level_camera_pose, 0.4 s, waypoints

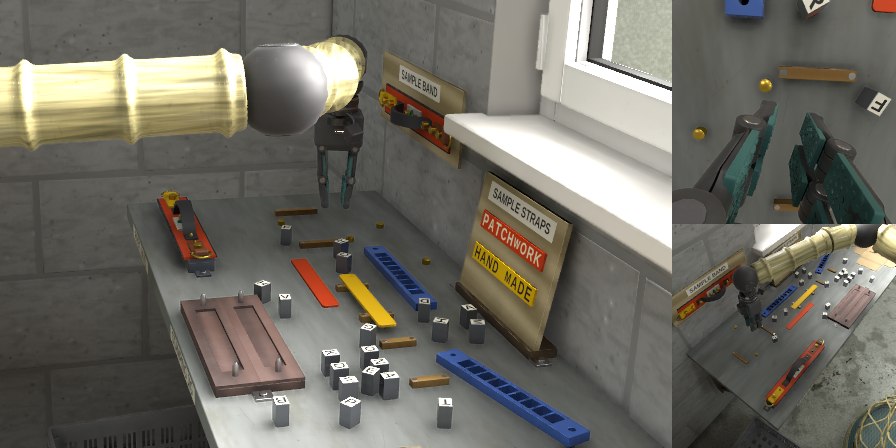R 17 535 1750, -1 100 0, -100 -1 -5, 22. Camera 612, 1 32 95, 100 -4 0
R504634687499600500400499495022

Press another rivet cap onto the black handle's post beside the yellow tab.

R511640688499600500400499497022
